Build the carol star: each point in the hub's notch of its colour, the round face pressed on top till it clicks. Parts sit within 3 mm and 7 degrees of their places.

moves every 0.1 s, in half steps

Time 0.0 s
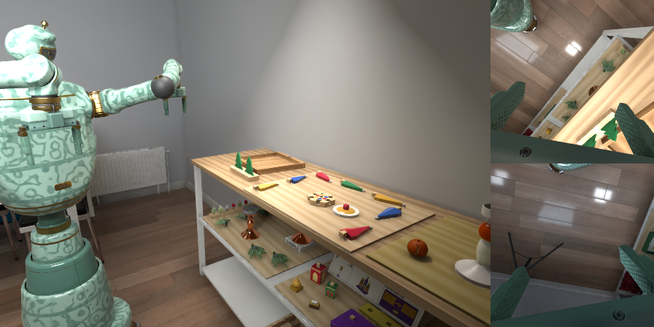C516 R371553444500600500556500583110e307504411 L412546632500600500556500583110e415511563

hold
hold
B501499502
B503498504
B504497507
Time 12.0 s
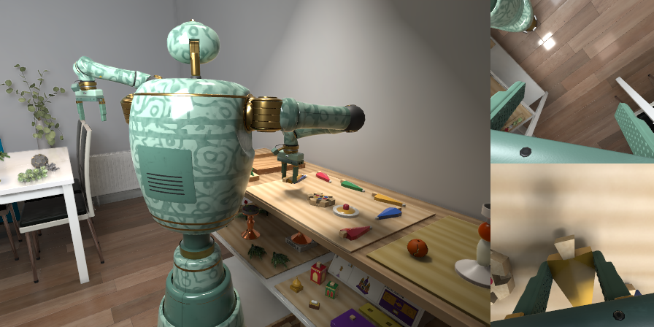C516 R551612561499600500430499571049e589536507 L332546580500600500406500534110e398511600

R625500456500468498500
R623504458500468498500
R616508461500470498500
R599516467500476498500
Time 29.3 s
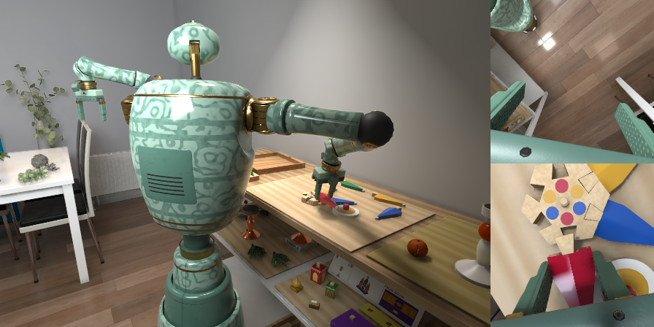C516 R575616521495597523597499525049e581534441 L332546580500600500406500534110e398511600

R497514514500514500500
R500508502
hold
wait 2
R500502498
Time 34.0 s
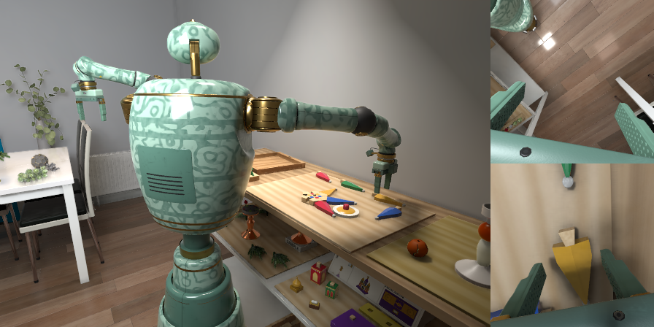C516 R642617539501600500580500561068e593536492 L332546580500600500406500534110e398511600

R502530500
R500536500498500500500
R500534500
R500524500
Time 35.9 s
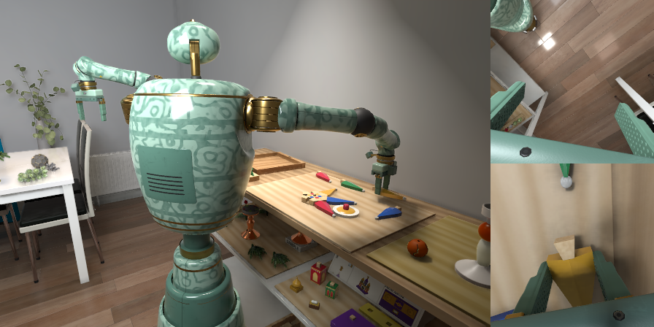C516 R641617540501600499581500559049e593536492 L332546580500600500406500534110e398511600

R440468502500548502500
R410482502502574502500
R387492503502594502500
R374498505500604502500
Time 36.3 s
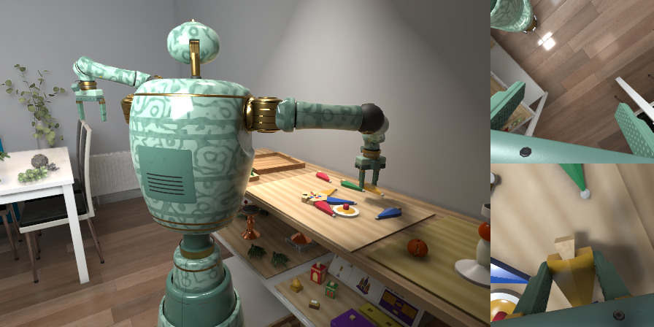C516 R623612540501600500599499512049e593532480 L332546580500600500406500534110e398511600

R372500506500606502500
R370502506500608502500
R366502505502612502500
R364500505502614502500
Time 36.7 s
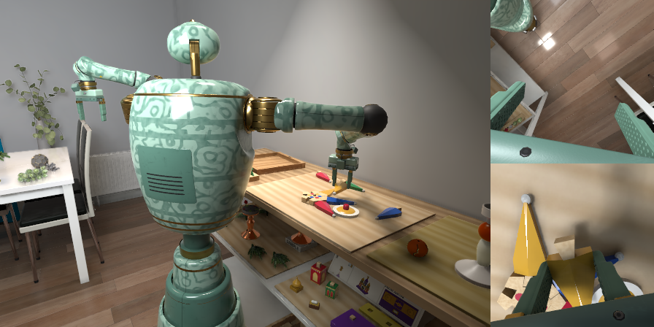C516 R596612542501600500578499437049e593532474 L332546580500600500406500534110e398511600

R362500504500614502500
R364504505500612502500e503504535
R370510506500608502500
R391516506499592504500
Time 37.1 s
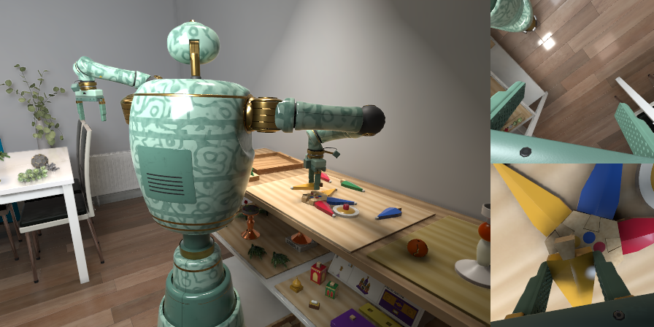C516 R568613543502600500507500400049e593534480 L332546580500600500406500534110e398511600

R414522503499572504500
R449522502500544502500
R476518499500520502500
R492512498
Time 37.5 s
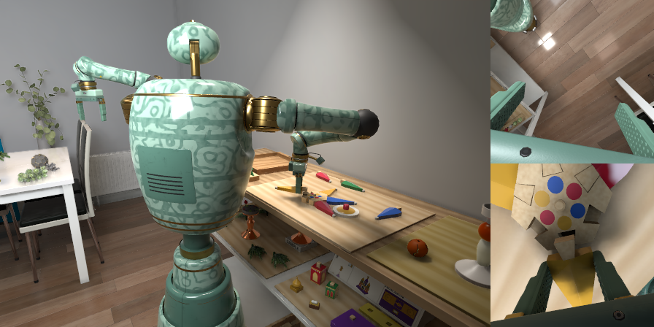C516 R555618543500600500471500404049e593538487 L332546580500600500406500534110e398511600

hold
hold
hold
R502500500
R502504500
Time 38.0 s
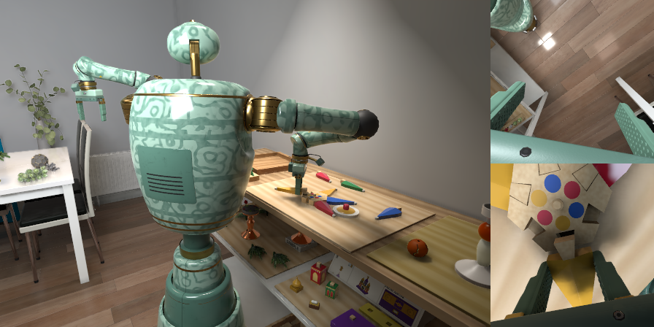C516 R555618543500600500471500404049e593538487 L332546580500600500406500534110e398511600

R502508500
R500510500498500498500
R500510498
R500510498500500500500
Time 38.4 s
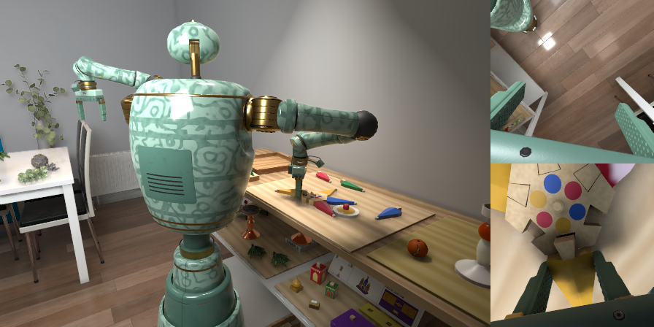C516 R555621543501600499471499404049e593539488 L332546580500600500406500534110e398511600

R500510498
R500510500
R500510500
R500512500
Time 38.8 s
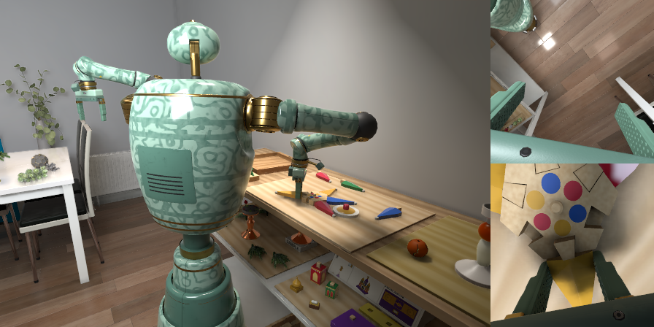C516 R556623543501600499471500404049e593540489 L332546580500600500406500534110e398511600

R500512500
R498510500
R498508498
R500504498
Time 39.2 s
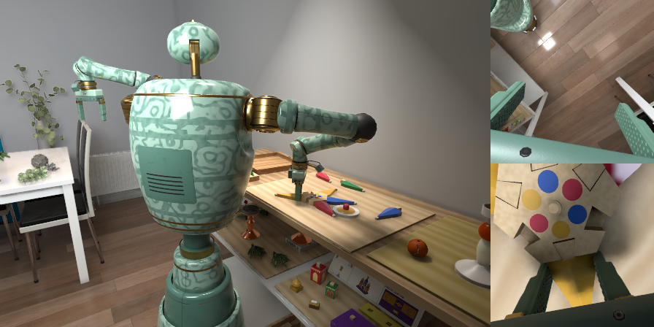C516 R555625543500600499471500404049e592541489 L332546580500600500406500534110e398511600

R500502500500500500510
R500500500500500500508
hold
hold
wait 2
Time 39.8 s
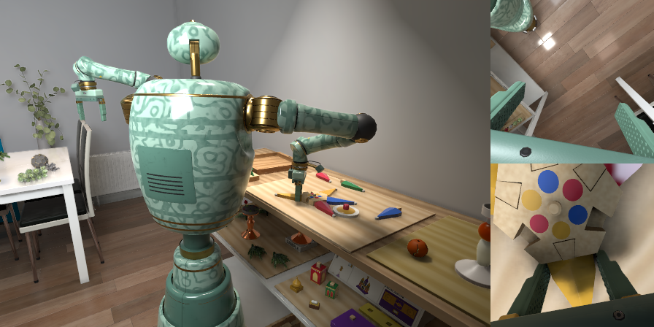C516 R555626543500600499471499404057e592541489 L332546580500600500406500534110e398511600

R500486500
R500470500
R502456500500498500500
R505448505500492498511
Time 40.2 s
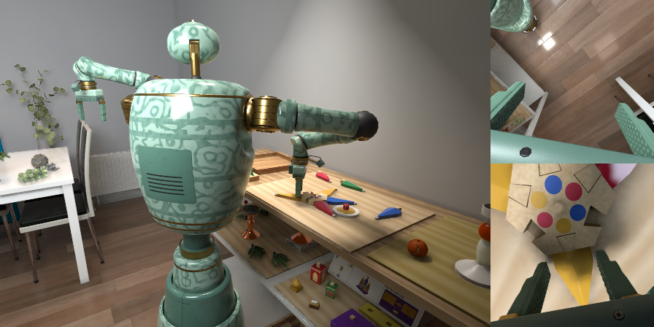C516 R556619544501600499472500404059e593539488 L332546580500600500406500534110e398511600

R519454526499476494500
R535468550498458489500
R553484578499434485500e494482558
R567494600500414482500e490484569
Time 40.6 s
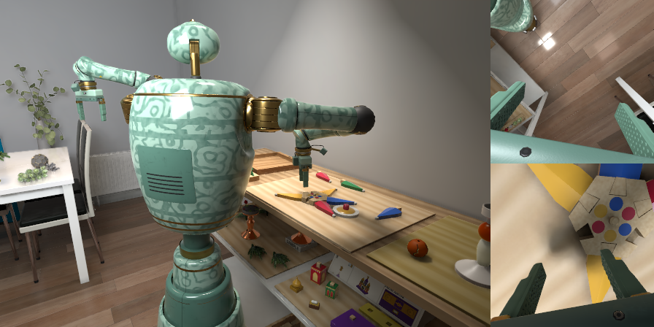C516 R563613554507600500502500400068e592535494 L332546580500600500406500534110e398511600

R573498611504406478500e489486565
R574498615510402480500e490488551
R574498619514402482500
R573498621518402483500
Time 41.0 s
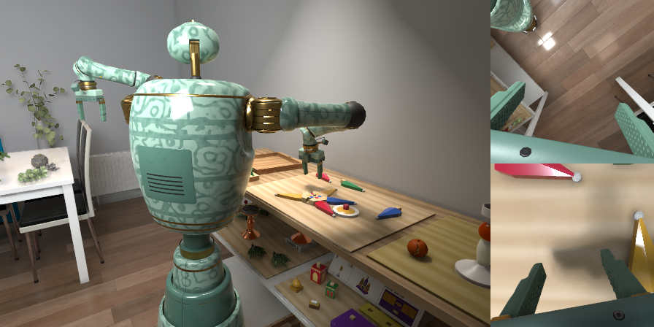C516 R580613582516597516573500432068e590533506 L332546580500600500406500534110e398511600

R571500621519402486500
R566502616520402490500
R557506601522414494500
R549510588521428496500
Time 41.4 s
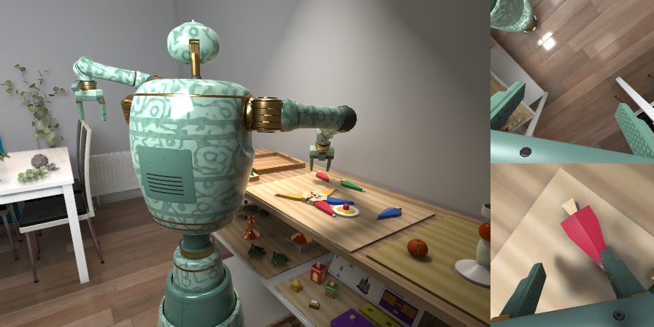C516 R592613603505594534599500486068e586537516 L332546580500600500406500534110e398511600

R541510570517442497500
R528510551513458498500
R516508530508474500500
R508506512
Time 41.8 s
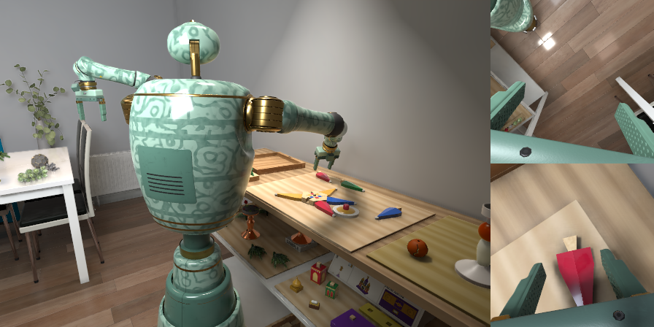C516 R598615614492591542598500519068e579544526 L332546580500600500406500534110e398511600

R502502502
hold
hold
R500514500
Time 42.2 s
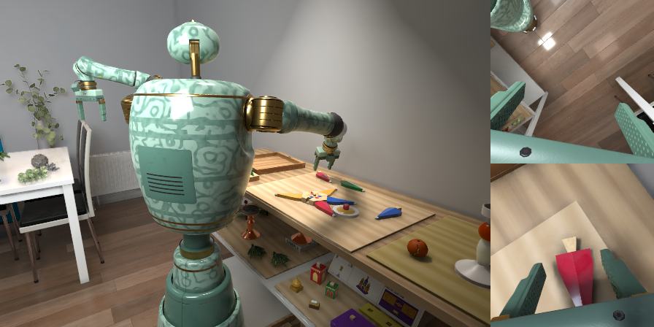C516 R598616614492590542598499519068e578544526 L332546580500600500406500534110e398511600

R502530500
R500538500
R500534498
R498524500
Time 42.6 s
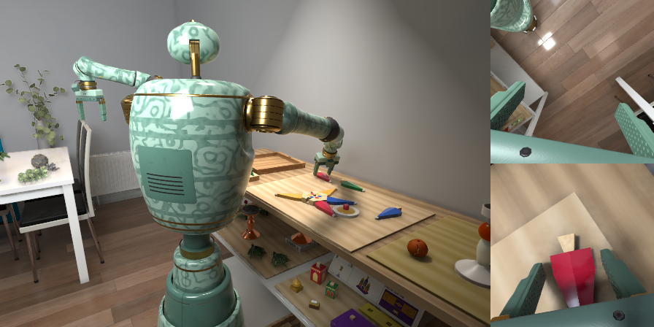C516 R598623614492590542598500520068e575549529 L332546580500600500406500534110e398511600

R500514500
hold
hold
hold
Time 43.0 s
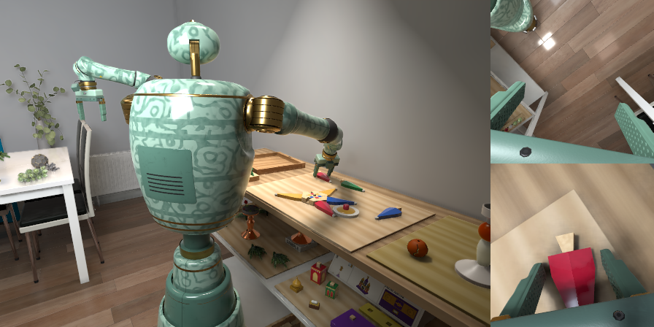C516 R598625614492590542598499519068e574550529 L332546580500600500406500534110e398511600

R500498498500500500471
hold
hold
R500500500
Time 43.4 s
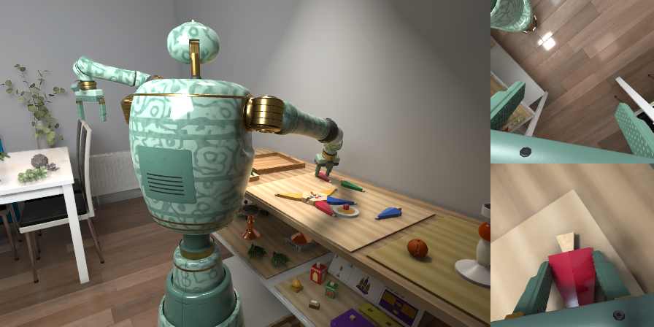C516 R598625614492590542598499519049e574550529 L332546580500600500406500534110e398511600

hold
hold
R500486500
R500470498
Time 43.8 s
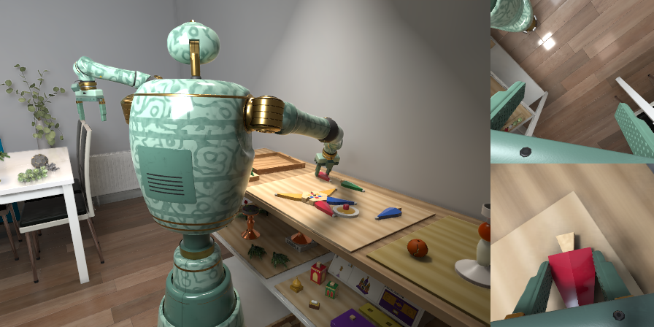C516 R598624614492590542598499519049e575549529 L332546580500600500406500534110e398511600

R498452498500502500500
R497444493500508500500
R493450484500524500500
R490466471500544500500
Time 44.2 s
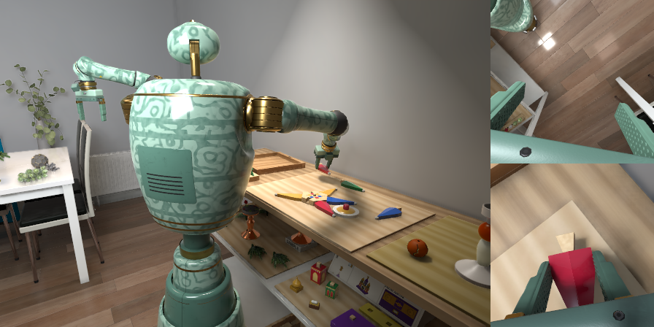C516 R598614613496590543599499511049e581542523 L332546580500600500406500534110e398511600

R484482460500560502500
R481494455500570502500
R478500450500578502500
R475502442500590502500
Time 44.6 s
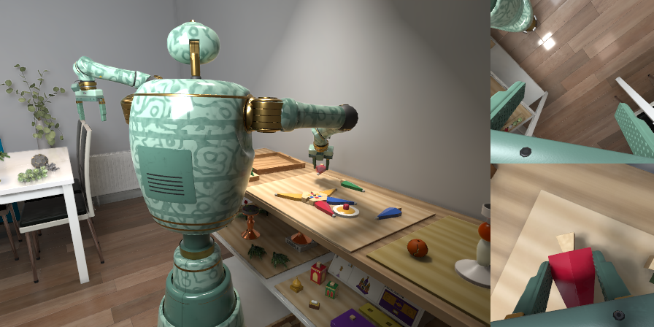C516 R593612602520590538589499455049e586536514 L332546580500600500406500534110e398511600

R472500435500602502500
R471500431500606500500
R470500428500606500500
R468500426498606500500
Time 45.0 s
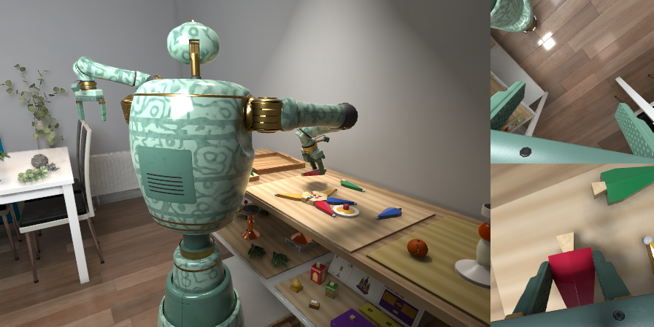C516 R587611588541590515533501406049e586535515 L332546580500600500406500534110e398511600

R464500425498606502500
R462502425498606502500
R458502424498606502500
R456500426498606502500
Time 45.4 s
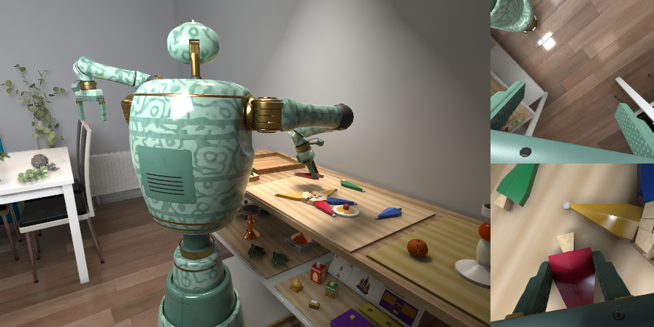C516 R579612572540590483458502409049e584536519 L332546580500600500406500534110e398511600

R454502427498606502500
R453506429498604502500
R456512436497596504500
R463518450497578504500
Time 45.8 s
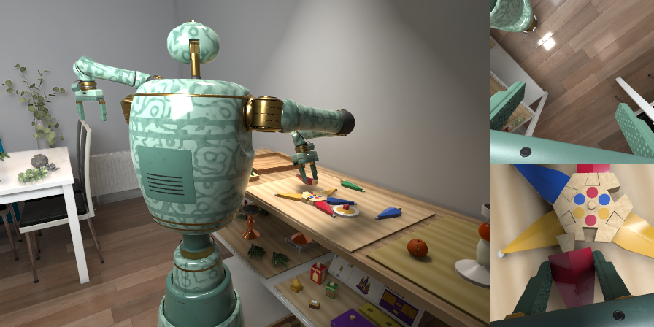C516 R571613558519590460409501459049e585541516 L332546580500600500406500534110e398511600

R474522466498554502500
R486520481498530502500
R493514493500512502500
hold
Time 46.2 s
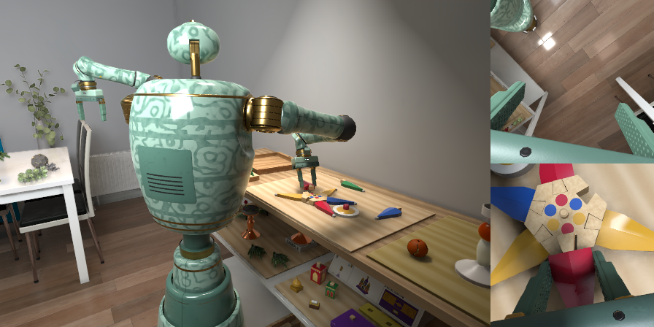C516 R568617554510589457402500478049e585545513 L332546580500600500406500534110e398511600

hold
R500500500
hold
R498502500
R498504498
R498508498
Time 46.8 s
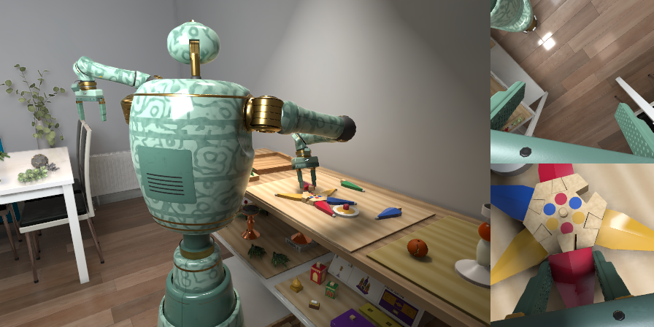C516 R568618554510590457403500478049e585546513 L332546580500600500406500534110e398511600

R498510498
R498510500
R500510500
R500510498
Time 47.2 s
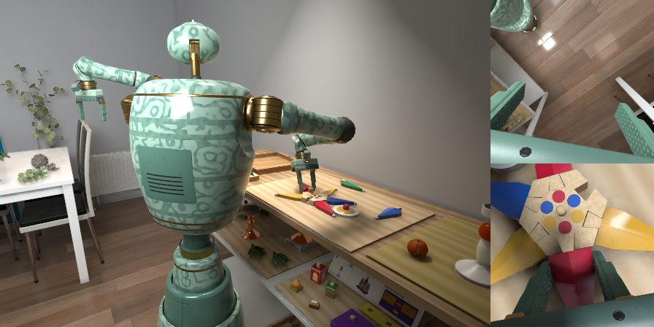C516 R568620554510590457403500478049e585547514 L332546580500600500406500534110e398511600

R500510498
R500512500
R500512500
R500510500
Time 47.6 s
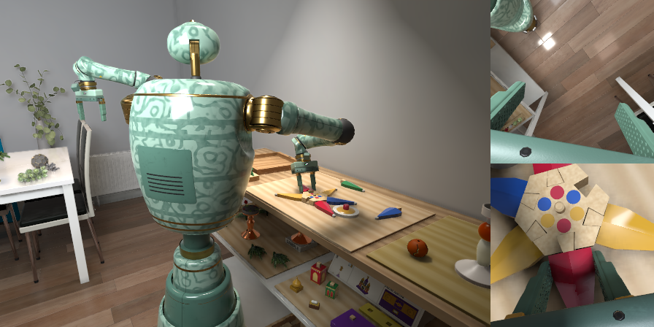C516 R568623554510590457403500478049e584549514 L332546580500600500406500534110e398511600

R500510500
R500508500
R500504498
R500502498500500500510
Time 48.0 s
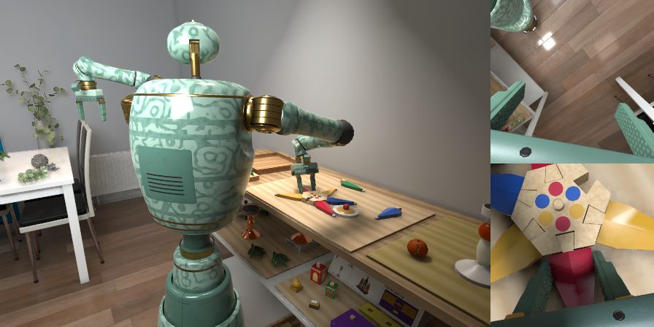C516 R568624554510590457403500478049e584549514 L332546580500600500406500534110e398511600

R500500500500500500508
hold
hold
hold
hold
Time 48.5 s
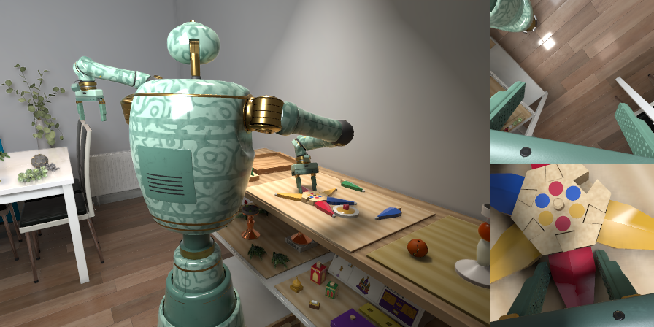C516 R568625554510590457403500478057e584550514 L332546580500600500406500534110e398511600

R498486498
R500470498
R502454498500498500500
R507448493502494500511
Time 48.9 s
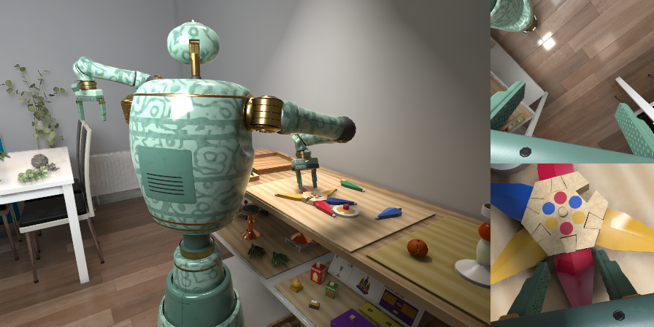C516 R568619554510590457403500477057e585546513 L332546580500600500406500534110e398511600

R526454483506482501500
R547468469511466504500
R571486453517448508500
R589498443520434510500
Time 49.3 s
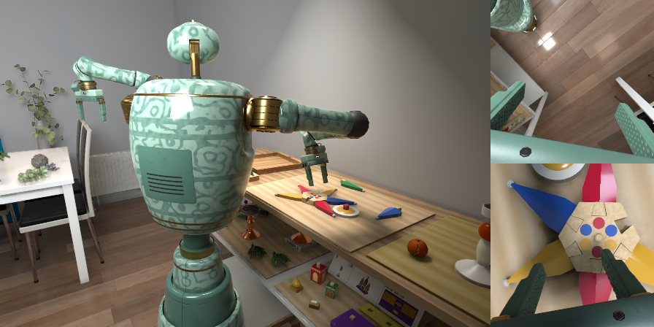C516 R580612547517594471414500449068e591540500 L332546580500600500406500534110e398511600

R597502436520428514500
R597500434519426518500
R595500434516426522500
R595500434514424523500
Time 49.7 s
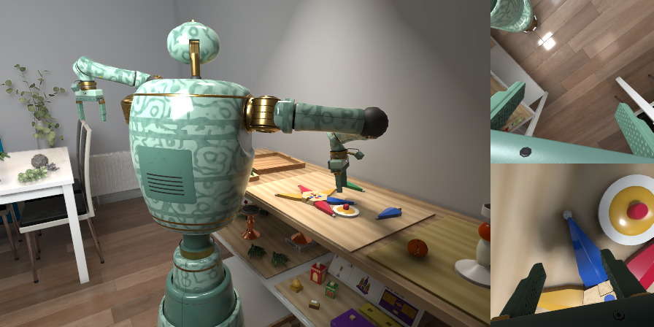C516 R601613533513599492454499411068e593534472 L332546579500600500406500534110e398511600

R596500432511424525500
R594500429507424524500
R592502429503424525500
R593504427499424524500
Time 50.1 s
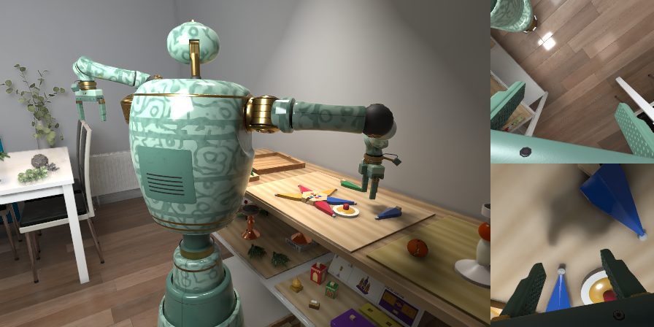C516 R621613518495600498508499400068e590531460 L332546579500600500406500534110e398511600

R588508430497428524500
R578514436494436521500
R557514452493452515500
R533510470494468509500
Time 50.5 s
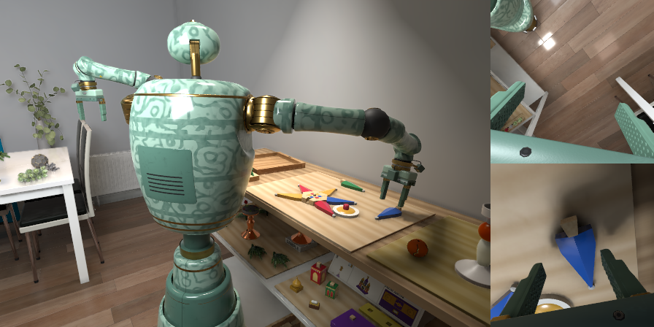C516 R635615506483598491544500410068e592534468 L332546580500600500406500534110e398511600

R513506486
R503502496
hold
hold
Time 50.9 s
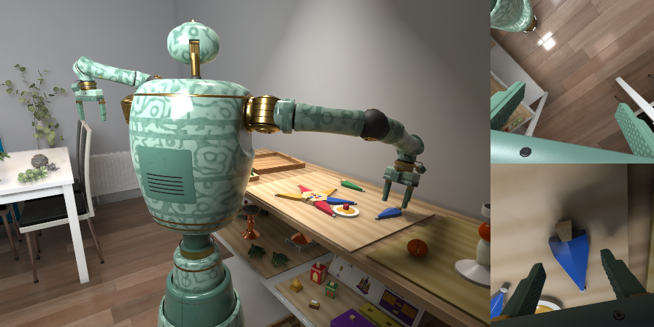C516 R637616504482598489550499413068e592535471 L332546580500600500406500534110e398511600

hold
R500498500500498500500
R500508500
R500524500
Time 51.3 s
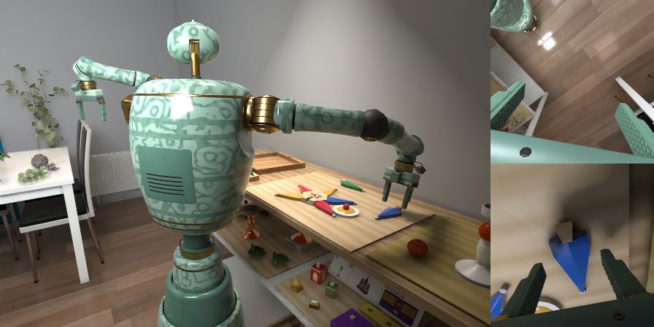C516 R637617505482598489551499414068e592536471 L332546579500600500406500534110e398511600

R500534500
R500536500
R500530500
R500518500
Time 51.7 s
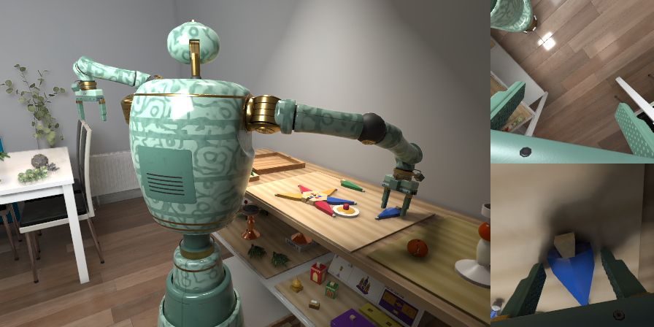C516 R637624505482598488551499414068e592539474 L332546580500600500406500534110e398511600

R500508498
hold
R500500500
R498500500500500500471
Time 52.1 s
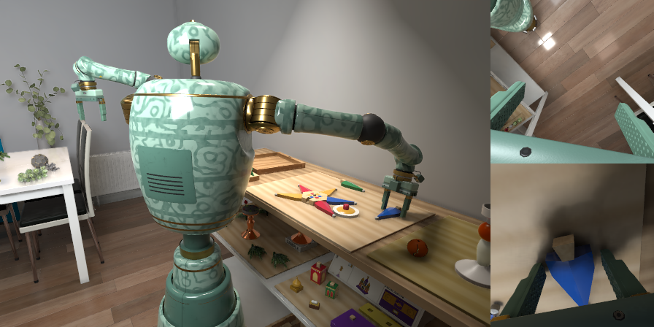C516 R637625505482598489551499414068e592539475 L332546580500600500406500534110e398511600

hold
hold
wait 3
R500486500
R500470500
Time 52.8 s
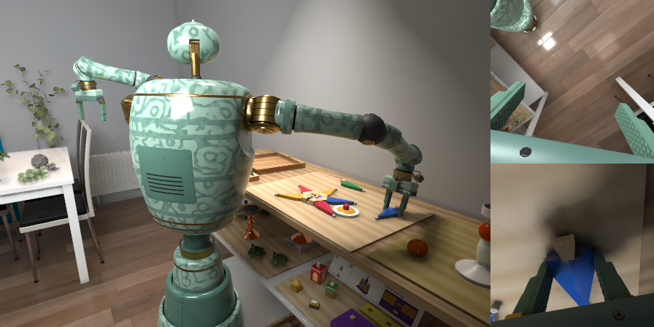C516 R637624505482598488551499414049e592539474 L332546580500600500406500534110e398511600

R498454502
R491448502
R470454506500498500500
R444468513500496500500
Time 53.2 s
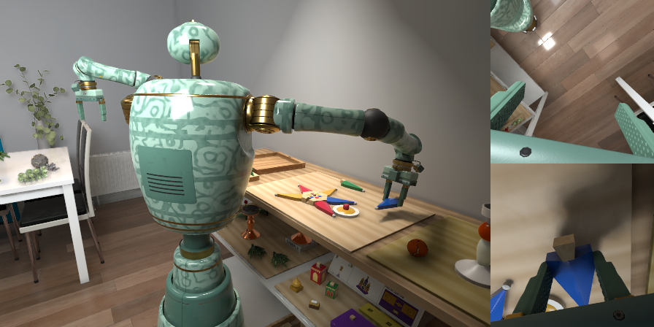C516 R636615505483598489551499414049e592534468 L332546580500600500406500534110e398511600

R414482523500492502500
R392494529500492502500
R381500533500492502500
R377500534502490502500
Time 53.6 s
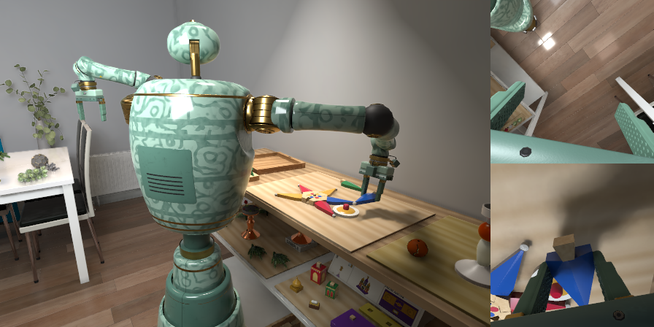C516 R617612510484598487555498417049e590531460 L332546580500600500406500534110e398511600

R375500533502490502500
R375500532500490502500
R375500533500490502500
R377502534500492502500
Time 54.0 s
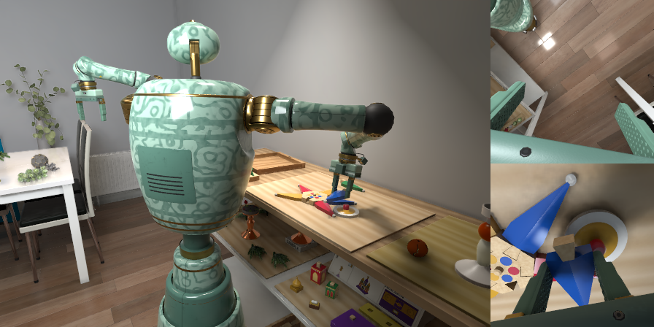C516 R587612518485598486562498422049e590530459 L332546579500600500406500534110e398511600

R379504534500492502500
R383508533500490502500
R403518525500492502500
R427524518502494502500e507518544
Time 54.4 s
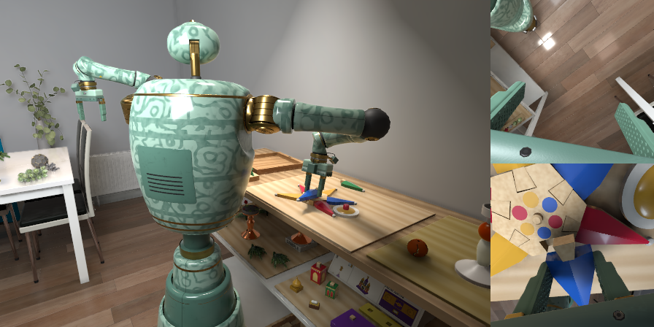C516 R564614525486598485567498426049e592535468 L332546580500600500406500534110e398511600

R459522510
R483514505
R496508499
hold
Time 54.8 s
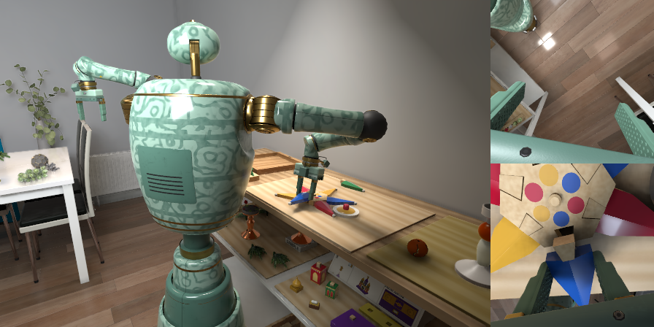C516 R558618526485598486568499427049e593537473 L332546580500600500406500534110e398511600

R500500500
hold
R500500500
R502504500
R502508500
